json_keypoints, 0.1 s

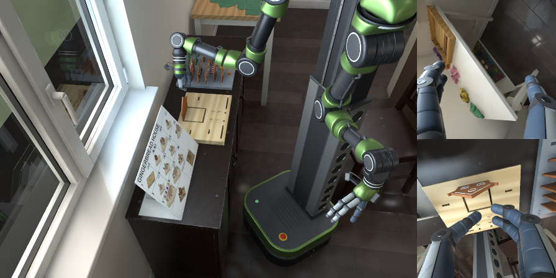R 369 -514 1008, -14 -1 -99, -68 -73 11, 16, tips 0 -17 145, 12 16 147, -12 16 147. L 250 448 1099, 68 10 -73, -74 9 -67, 126, tips 0 75 145, 12 -74 147, -12 -74 147. Base. Camera 852 747 2161, -27 -59 -76, -88 47 -5
{"right": {"points": [386.1, -512.5, 1127.0, 381.1, -501.2, 1006.3, 356.9, -527.0, 1010.1], "thumb": [0.0, -16.9, 145.3], "index": [11.5, 15.6, 146.5], "middle": [-11.5, 15.9, 146.6]}, "left": {"points": [169.0, 436.6, 1186.7, 196.3, 454.4, 1050.0, 304.0, 442.0, 1148.0], "thumb": [0.0, 75.2, 145.4], "index": [11.5, -74.1, 146.5], "middle": [-11.5, -74.1, 146.5]}, "base": [0.0, 0.0, 0.000]}

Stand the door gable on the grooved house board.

{"right": {"points": [362.1, -560.4, 1123.5, 358.7, -547.0, 1003.0, 329.5, -566.4, 1006.8], "thumb": [0.0, -16.1, 145.3], "index": [11.5, 15.4, 146.5], "middle": [-11.5, 15.2, 146.5]}, "left": {"points": [168.7, 436.7, 1186.7, 196.0, 454.6, 1050.0, 303.7, 442.1, 1148.0]}, "base": [0.0, 0.1, 0.001]}
